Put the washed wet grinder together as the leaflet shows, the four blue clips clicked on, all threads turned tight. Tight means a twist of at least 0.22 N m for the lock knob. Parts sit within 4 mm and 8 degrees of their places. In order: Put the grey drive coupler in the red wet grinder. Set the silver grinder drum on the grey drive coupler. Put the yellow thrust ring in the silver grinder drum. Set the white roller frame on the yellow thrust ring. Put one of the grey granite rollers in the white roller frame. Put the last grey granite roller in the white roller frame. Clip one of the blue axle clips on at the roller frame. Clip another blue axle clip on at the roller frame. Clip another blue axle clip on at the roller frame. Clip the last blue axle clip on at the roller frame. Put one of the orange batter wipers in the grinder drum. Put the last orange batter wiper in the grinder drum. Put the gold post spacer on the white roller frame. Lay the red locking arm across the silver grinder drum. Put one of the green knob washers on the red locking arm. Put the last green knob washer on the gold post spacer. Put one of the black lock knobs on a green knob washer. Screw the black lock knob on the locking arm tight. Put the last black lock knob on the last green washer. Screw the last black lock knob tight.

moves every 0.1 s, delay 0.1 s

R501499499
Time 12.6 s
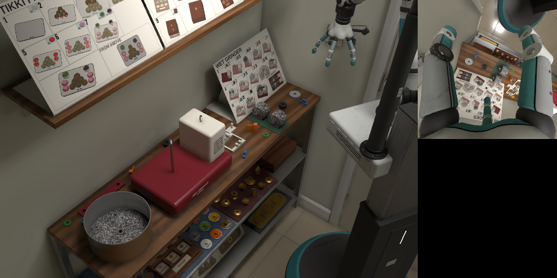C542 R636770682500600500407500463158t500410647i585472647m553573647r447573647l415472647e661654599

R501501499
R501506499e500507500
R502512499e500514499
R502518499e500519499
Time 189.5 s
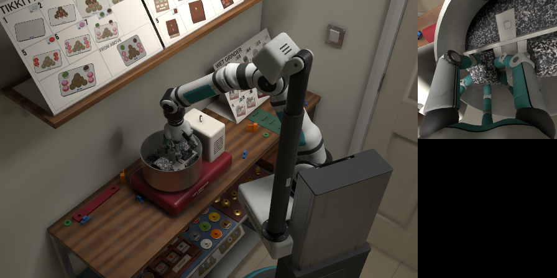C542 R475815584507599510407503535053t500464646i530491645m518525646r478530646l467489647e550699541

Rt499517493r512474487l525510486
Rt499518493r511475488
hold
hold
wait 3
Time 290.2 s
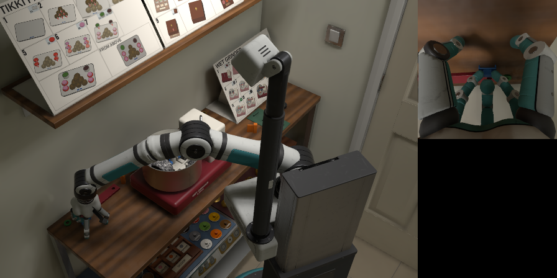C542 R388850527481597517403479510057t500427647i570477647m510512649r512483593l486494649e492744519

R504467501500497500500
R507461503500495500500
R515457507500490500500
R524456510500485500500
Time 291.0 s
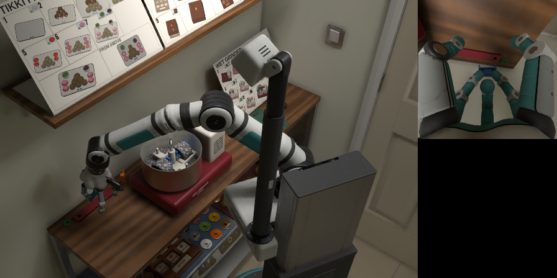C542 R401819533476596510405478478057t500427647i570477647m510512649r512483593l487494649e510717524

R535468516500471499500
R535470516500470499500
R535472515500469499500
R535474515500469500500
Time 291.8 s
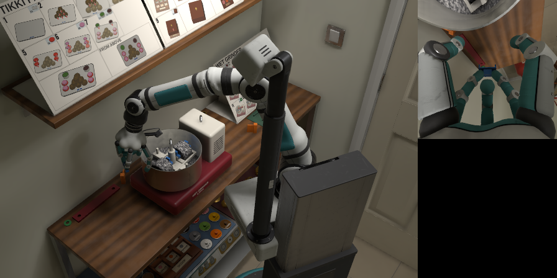C542 R432794546477596488459479411057t500427647i570477647m510512649r512483593l487494649e539697531

R541485519500475499500
R537494517500480499500
R528507512500486499500
R518517507500491500500
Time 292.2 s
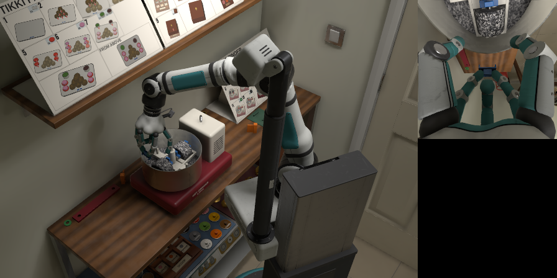C542 R449788554483596480494478403057t500427647i570477647m510512650r512483593l487494649e550693532

R509519504501495500500
R503517501
R501513499
R501508499
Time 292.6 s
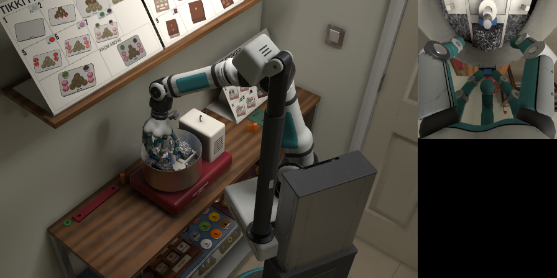C542 R454796556485597479503479402057t500427647i570477647m510512650r512483593l487494649e549694533

R502502500
R502500500
hold
hold
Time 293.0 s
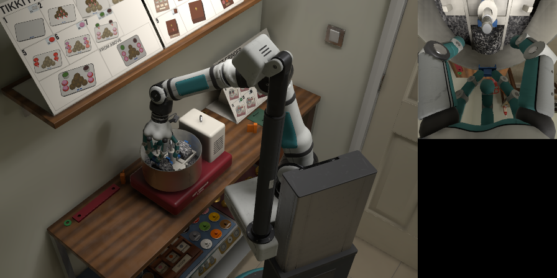C542 R454798556485597479503479402057t500427647i570477647m510512650r512483593l487494649e548694533

hold
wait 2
R502506500
R502514501
R501518501
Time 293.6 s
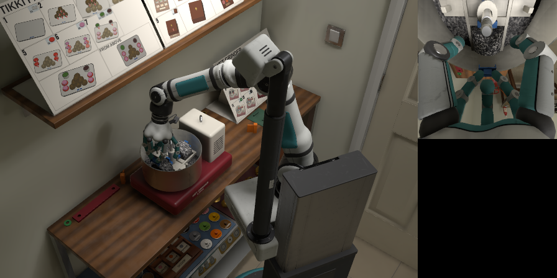C542 R454800556485597479503479402057t500427647i570477647m510512650r512483593l487494649e548694534

R501517500
R501514499
R502510499
R502505500
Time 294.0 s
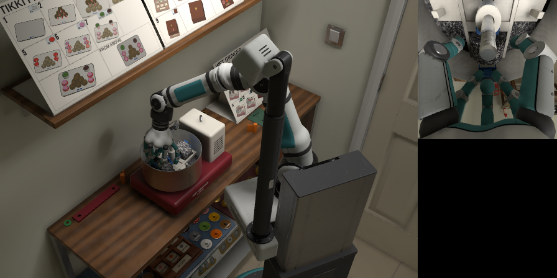C542 R454807557485597479503479402057t500427647i570477647m510512650r512483593l487494649e545695535

R502501500
hold
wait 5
R501500500
R501502500
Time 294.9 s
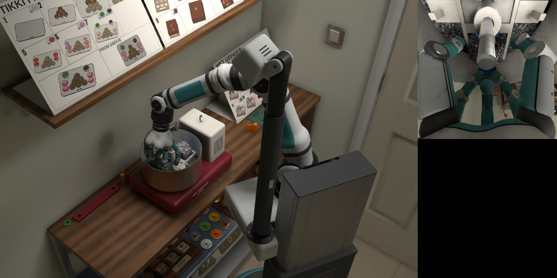C542 R454808557485597479503479402057t500427647i570477647m510512650r512483593l487494649e544696535

R501503499
R501504499
R501504500
R501504500
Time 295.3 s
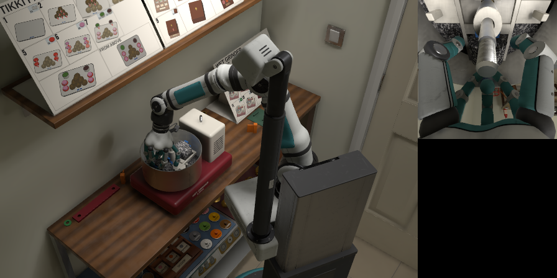C542 R454810557485597479503479402057t500427647i570477647m510512650r512483593l487494649e543696536

R501504500
R502504499
R502504499
R501505500
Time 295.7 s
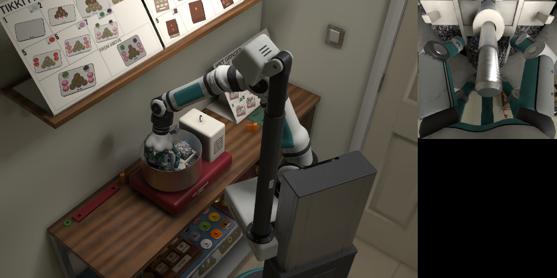C542 R454812557485597479503479402057t500427647i570477647m510512650r512483593l487494649e542696536

R501505500
R501505500
R502506499
R502507499
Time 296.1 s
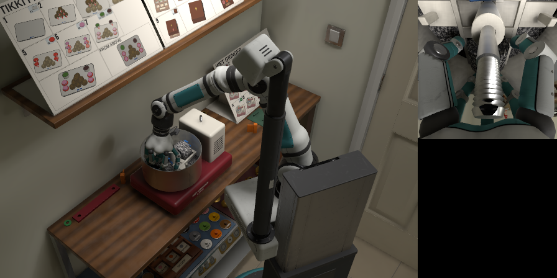C542 R454814557485597479503479402057t500427647i570477647m510512649r512483593l487494649e541697537

R502509499
R502511499
R501499500500500500500
R501499499
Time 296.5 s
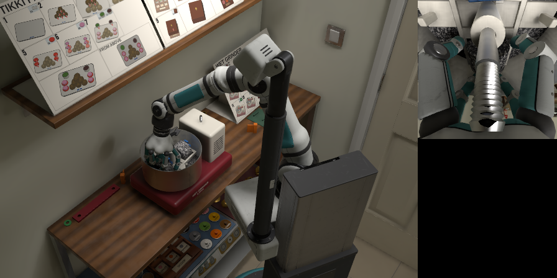C542 R454814557484597479503479402057t500427647i570477647m510512649r512483593l487494649e541697537

hold
Rl508506496
hold
hold
R502498499500500499500
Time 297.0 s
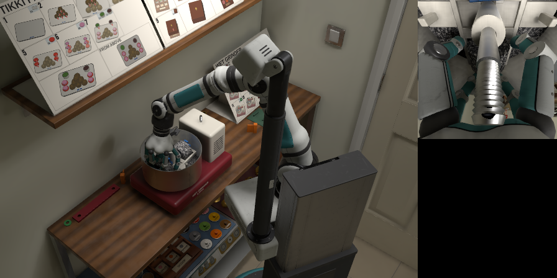C542 R454814557485597479503479402057t500427647i570477647m511511649r512483593l488494649e541697537

R502496499
R501494499
R501493499
hold
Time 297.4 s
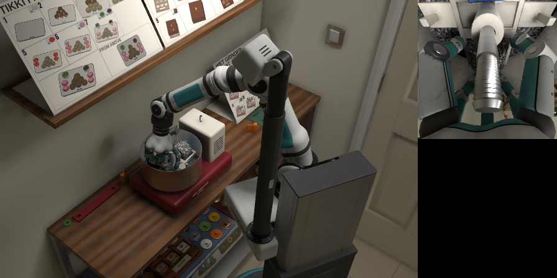C542 R454813557486597479503479402057t500427647i570477647m511511650r512483593l487494649e542697536

hold
hold
R500497500500502501500
R499497501500504501500
R498498501500505500500
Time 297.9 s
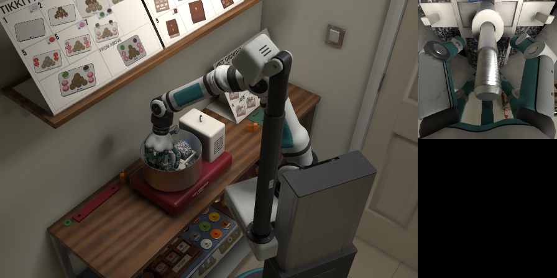C542 R454812557485597479502479402057t500427647i570477647m512511650r512483593l488493649e542696536

R498498501500505500500
hold
hold
hold
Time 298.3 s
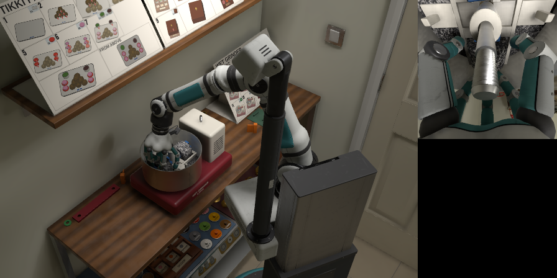C542 R453812558484597480496479402058t500427647i570477647m512511650r512483593l488493649e542696536

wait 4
R500498501500502500500
R499498501
R500497500500501501500
R501497500500501501500
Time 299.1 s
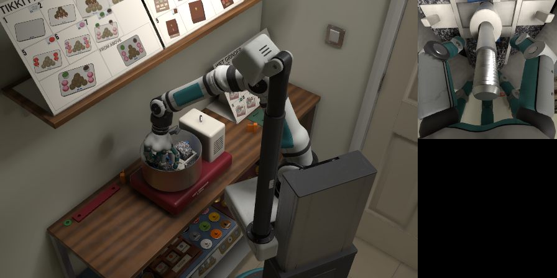C542 R452812558484597480494479402058t500427647i570477647m512511650r512483593l488493649e542697536

hold
hold
R501498499
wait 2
R501498499500499500500
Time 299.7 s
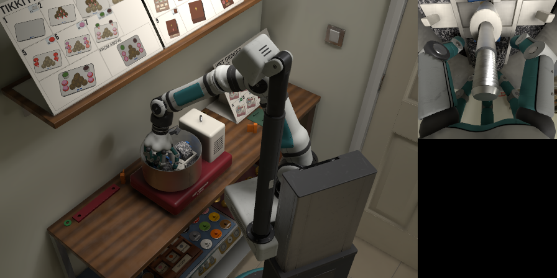C542 R452812558483597480493479402058t500427647i570477647m512511650r512483593l488493649e542696536

R502498499500498500500
hold
hold
hold
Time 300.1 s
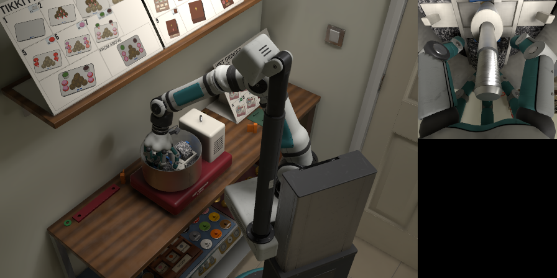C542 R453812558484597480495479402058t500427647i570477647m512511650r512483593l488493649e542697536

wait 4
Rm500499500l493498501
Rm500499500
Rm499500500l493498500
Rm499499499
Rm498499499l501500500
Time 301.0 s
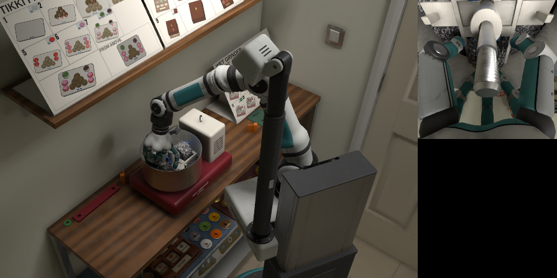C542 R453812558484597480495479402058t500427647i570477647m513511650r512483593l482492650e542696536

Rm498498498
Rl503501500
hold
hold
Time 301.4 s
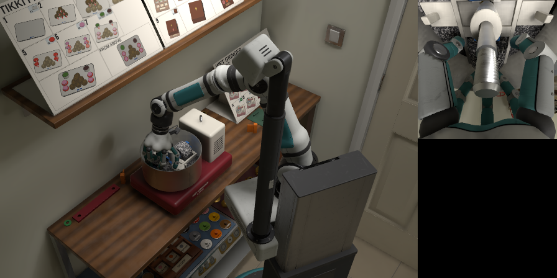C542 R453812558484597480495479402058t500427647i570477647m512511649r512483593l482491650e542696536

R501488500m499498499
R501476500m499497500
R502469499m499499500
R502468499m500503500l499501499
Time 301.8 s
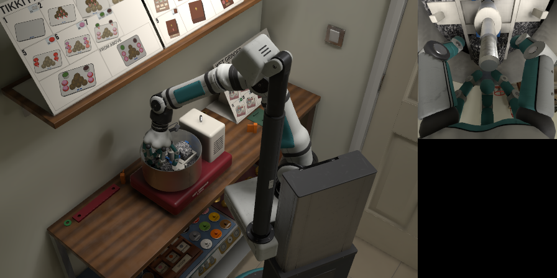C542 R452807558484597480495479402057t500427647i570477647m511509649r512483593l484492649e544695535

R501472499m502507501l497501499
R501478499m502507500l496501499
R501487500m503507500l497501499
R501495500m501504499l499501499
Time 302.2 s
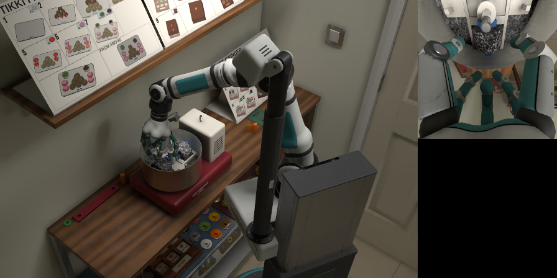C542 R453796558483597480495479402059t500427647i570477647m512514649r512483593l482493648e549694533

Rm500501498l500500499
Rm499499498
Rt500515500i491503500m497496499r499501508l504501500
Rt500527501i485505502r497504513
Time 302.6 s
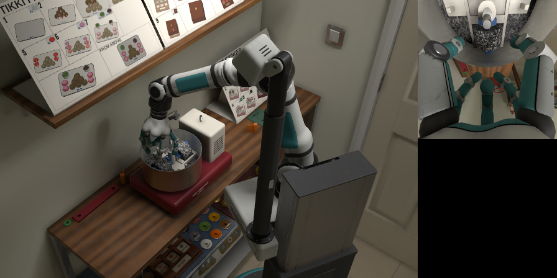C542 R453795558484597480495479402061t500427647i570477647m512517647r512483593l481494647e549693533

Rt500515504i492503503r497504513
Rt500511503i494502503r496505512l501501499
Rt500513502i493503502r496506512
Rt500517501i490503502r496506512
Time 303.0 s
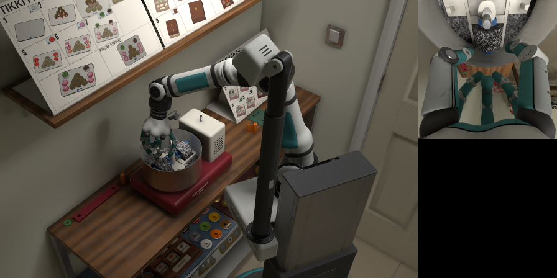C542 R453795558484597480495479402042t500447650i560480649m510514647r510486606l485495647e549693533

Rt500517499i490503501r495507511
Rt500518498i489503501r495508511
Rt500519496i489504500r494508511
Rt500514497i489504500r494509510
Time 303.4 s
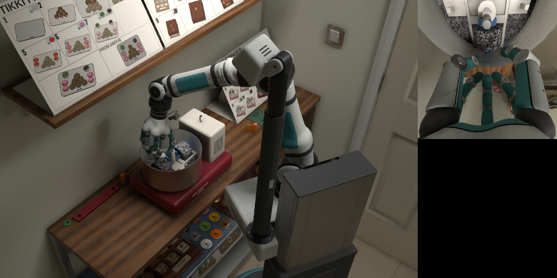C542 R453795558484597480495479402020t500469650i548484651m510513647r504495621l485495646e549693533

Rt500508498i489504500r493509510
Ri489504499r493510509
Ri489504498r492510508
R501499498500501500500i488504498r492511508
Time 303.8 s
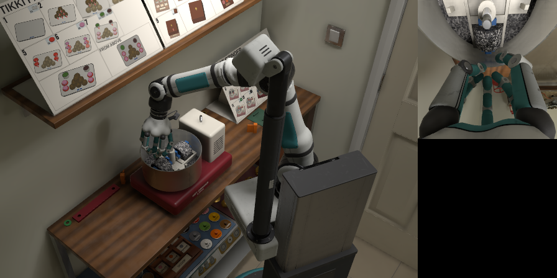C542 R453795558484597480495479402011t500484647i535489651m510513647r496506634l484495646e549693533

R496502491501505499500i489503498r492511507
R490506483502510498500i489503498r492511507
R484511474503518495500i491503498r491512506
R480514468505525494500i494502498r491512505
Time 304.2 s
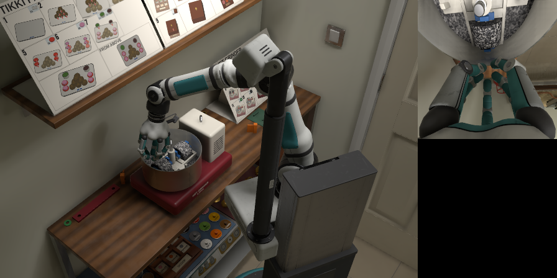C542 R451796555484597482489480403020t500484647i523493649m510513647r488517642l484495646e548694532

R479515467505528493500r491513504
R480515469503528492500r491513503
R482517472502529491500r491513503
R482518474502529492500r490513502
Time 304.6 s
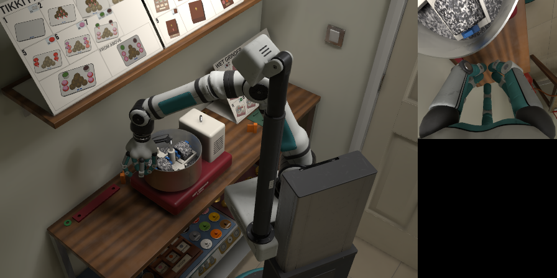C542 R441803541491599494448491415034t500484647i516495647m510513647r476534649l484495646e538697529

R482518475501529492500r490513501
R482517475499529491500r490513500
R482518476498529491500r490514499
R482519477497529492500r490514498
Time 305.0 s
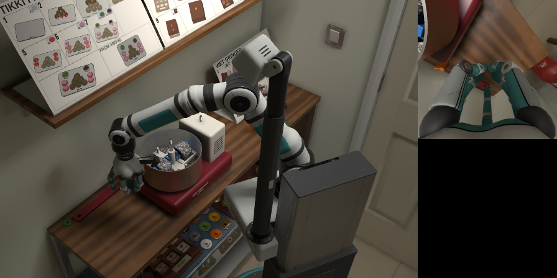C542 R433811529503600497416501445047t500484647i516495647m510513647r464550651l484495646e523705525

R482518478496529492500r490514497
R481518478496529492500r490513496
R479518478495528493500r490513495
R478517479494528494500r491513494
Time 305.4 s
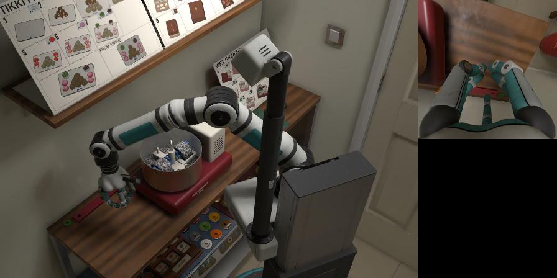C542 R424820519514598489402512487061t500484647i516495647m510513647r451567648l484495646e510717524

R477515481493529495500r491513493
R475512483492529495500r491513492
R473508486491529496500r492511492
R471504489491529497500r493509492
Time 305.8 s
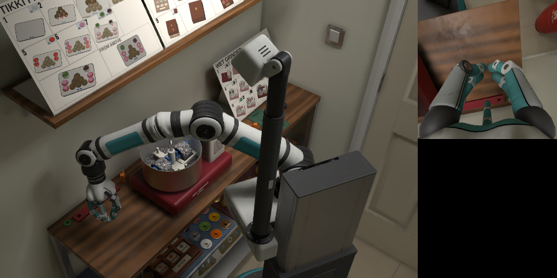C542 R413827510515595473407523528074t500484647i516495647m510513647r440582641l484495646e500730524

R469498493491529498500r495507493
R467493497491529499500r495507493
R466489501491529501500
R466486503491529502500
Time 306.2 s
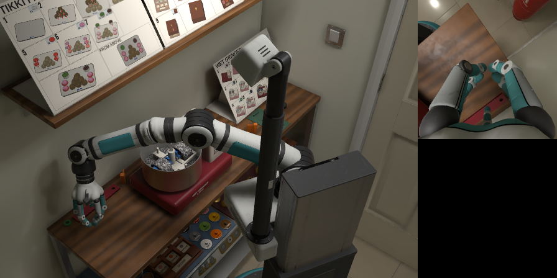C542 R401827506506591458425532558081t500484647i516495647m510513647r433591633l484495646e494740527

R465484505490529503500
R464483508491529503500
R463486510492527504500
R464491510493524505500
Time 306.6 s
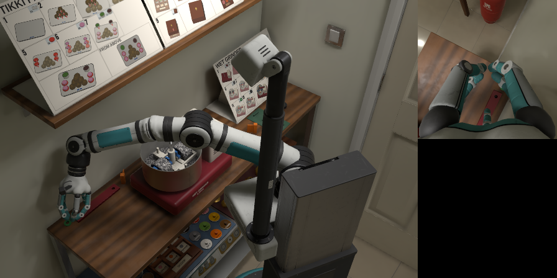C542 R382821507481583448459542581084t500484647i516495647m510513647r431595629l484495646e493743530

R471502509495519504500
R479513507497513503500
R489520504498508503500
R498522502499504502500
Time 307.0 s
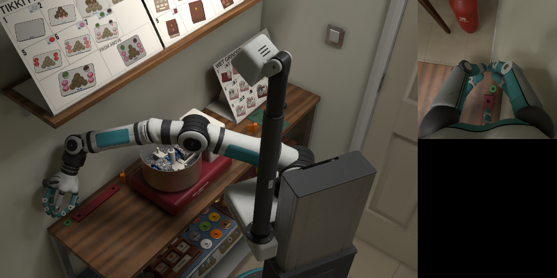C542 R368822511463578449481547586084t500484647i516495647m510513647r431595629l484495646e491750532

R502519500
R502516500
R501511499
R501507500
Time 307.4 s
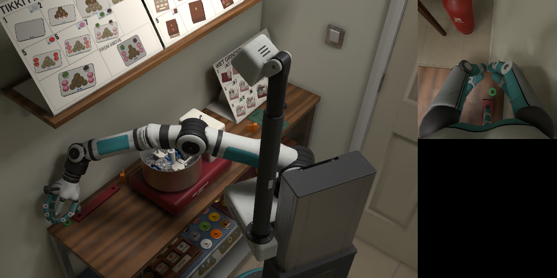C542 R367830512460577450484548586084t500484647i516495647m510513647r431595629l484495646e490753532

R502502500
hold
R502498499
hold
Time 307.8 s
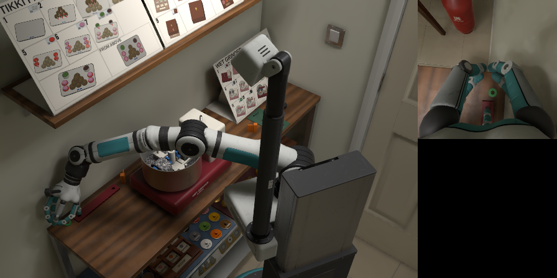C542 R367833512460577450484548586084t500484647i516495647m510513647r431595629l484495646e490754532

hold
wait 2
R501503500
R500507501
R500507501
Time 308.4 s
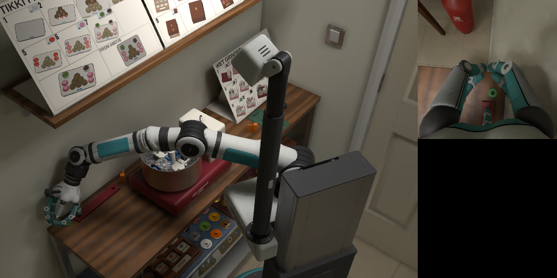C542 R367835512460577450484548586084t500484647i516495647m510513647r431595629l484495646e490755532

R501505500
R502502500
hold
hold
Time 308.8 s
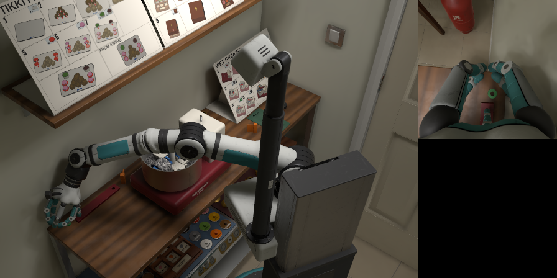C542 R367837512460577450484548586084t500484647i516495647m510513647r431595629l484495646e489757532

hold
R509499493
R516500488
R520499486r501499501
R520499486r501498502
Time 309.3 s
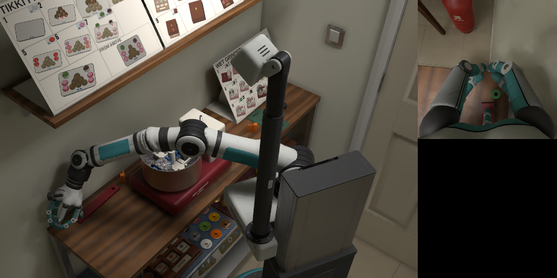C542 R370837510460577450484548586084t500484647i516495647m510513647r431595629l484495646e490752531

R520499486
R520500486r501498501
R520499487
R520499487r500498501
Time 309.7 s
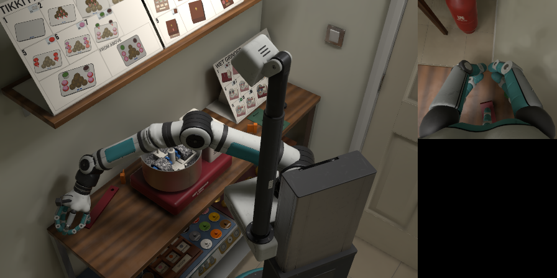C542 R377837505460577450484548586083t500484647i516495647m510513647r432594631l484495646e494742528

R520499487r500499500
R520499487r498501499
R520499487r498502498
R520499488r497504497
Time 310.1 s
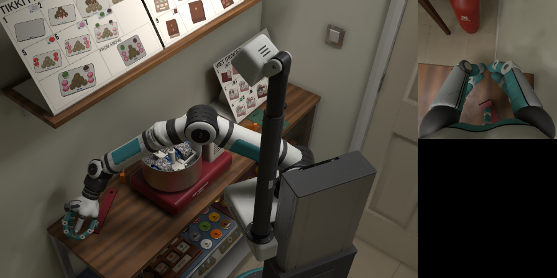C542 R386837498460577450484548586082t500484647i516495647m510513647r432593631l484495646e498734526

R520499488r498503497
R520499487
R520499487r501499501
R520499487r502497503
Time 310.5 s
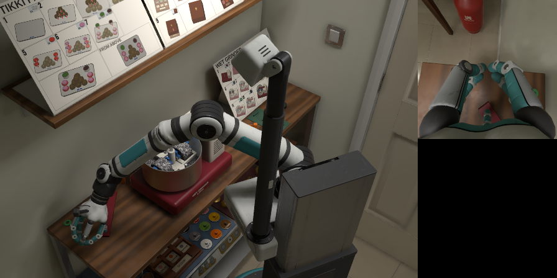C542 R395837493460577450484547586086t500484647i516495647m510513647r430597628l484495646e502727523

R520499488
R520499488r501497502
R520499487r501497502
R520499487r501497501
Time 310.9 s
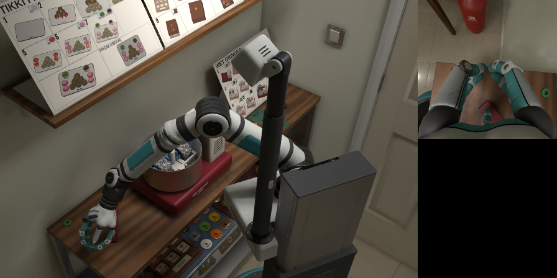C542 R403837488460577450484548586083t500484647i516495647m510513647r432594630l484495646e506722521

R520499487r500498501
R519499488r499500499
R519499488r498503498
R519499488r498504497
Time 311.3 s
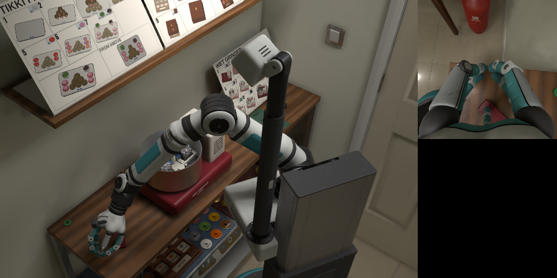C542 R411837482460577450484548586082t500484647i516495647m510513647r432592631l484495646e510718518

R518499489r499504497
R515499491r499504497
R509500495
Rr499501499
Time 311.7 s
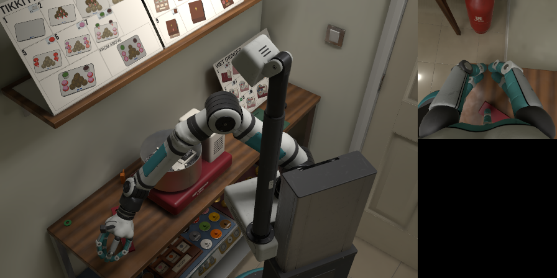C542 R418837477460577450484548586085t500484647i516495647m510513647r431596629l484495646e513714516

Rr499498501
Rr500495503
Rr499494503
Rr500495503
